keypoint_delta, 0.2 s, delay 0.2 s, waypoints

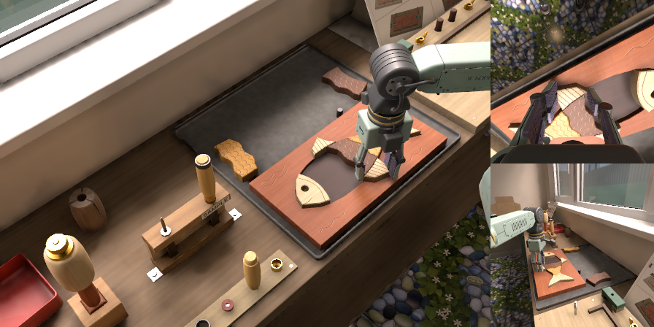R 200 828 673, 0 100 0, -97 0 -22, 52. Base. Camera 876, -5 76 65, 100 7 0

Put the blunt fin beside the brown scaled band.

R500503499495500501505500503 B500500500
